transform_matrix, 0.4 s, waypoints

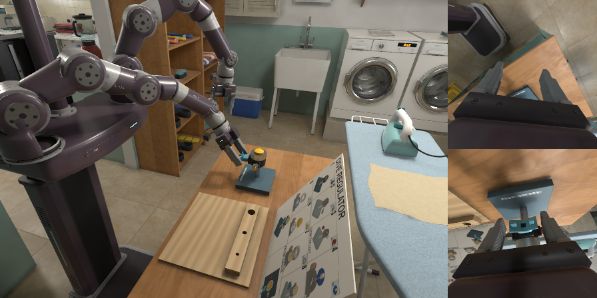R 463 273 899, 59 0 -81, 0 100 0, 68. L 318 449 998, -8 -10 -99, 72 68 -13, 72. Base. Camera 670 -562 1453, -27 81 -52, 95 32 1
right matrix: -0.806 -0.004 0.591 0.463 -0.005 1.000 -0.001 0.273 -0.591 -0.003 -0.806 0.899; gripper: 0.068
left matrix: -0.691 0.718 -0.085 0.318 0.723 0.684 -0.095 0.449 -0.010 -0.127 -0.992 0.998; gripper: 0.072
base: 0.000 0.000 0.000

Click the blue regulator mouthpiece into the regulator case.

right matrix: -0.807 -0.005 0.591 0.437 -0.006 1.000 0.001 0.274 -0.591 -0.003 -0.807 0.961
left matrix: -0.691 0.718 -0.085 0.318 0.723 0.684 -0.096 0.449 -0.011 -0.127 -0.992 0.998
